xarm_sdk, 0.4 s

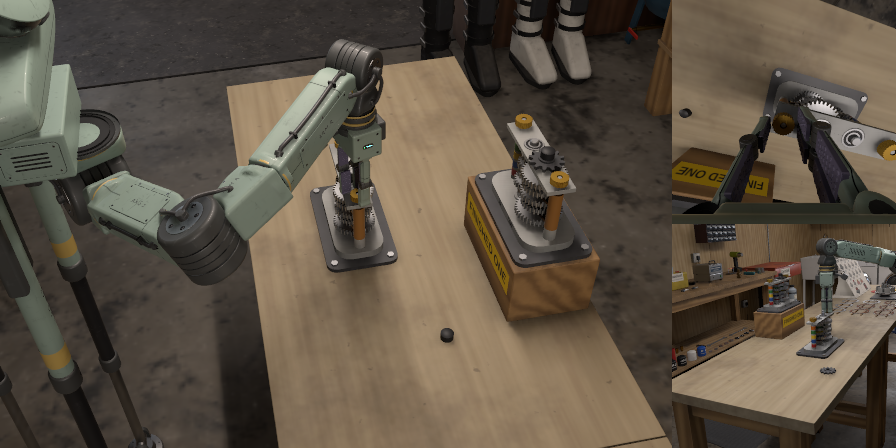R 663 -61 156, 0 0 -100, -25 97 0, 34. Base. Camera 459 -1108 1054, 11 73 -68, 98 -19 -4
arm.set_servo_cartesian([663.4, -60.9, 155.5, 179.7, 0.1, -165.5])
arm.set_gripper_position(241)
base.move(0.0, 0.0, 0.0)

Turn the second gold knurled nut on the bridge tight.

arm.set_servo_cartesian([663.4, -60.8, 155.4, 180.1, 0.4, -113.3])
base.move(0.2, -0.1, 0.0)
